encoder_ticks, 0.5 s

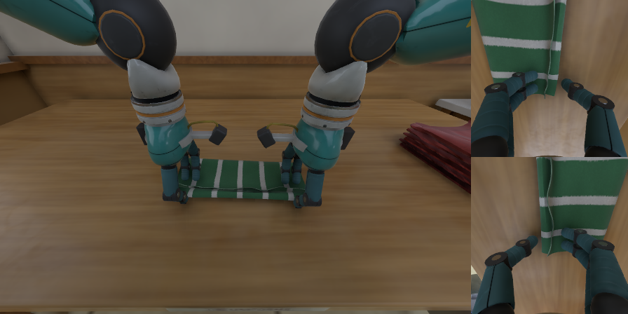R joints 74 48 -81 110 -109 76 -100, 397 -115 823, 6 0 -100, 100 -1 6, 37, tips 0 -27 146, 12 26 147, -12 27 147. L joints 92 44 -102 106 -99 61 -98, 406 95 824, 6 0 -100, -100 4 -6, 37, tips 0 27 145, 12 -26 147, -12 -26 146. Torso joints 488. Base. Head 0 38. Camera 194 0 1058, 79 0 -62, 0 -100 0
2892,2589,1124,3297,809,2916,912,37,0,-27,146,12,26,147,-12,27,147,3092,2546,890,3259,916,2737,933,37,0,27,145,12,-26,147,-12,-26,146,488,0,0,2048,2047,2481

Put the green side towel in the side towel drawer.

2887,2585,1120,3288,803,2910,909,36,0,-27,146,12,26,147,-12,27,147,3086,2541,888,3252,911,2733,932,37,0,28,145,12,-26,146,-12,-26,146,488,0,0,2048,2047,2480
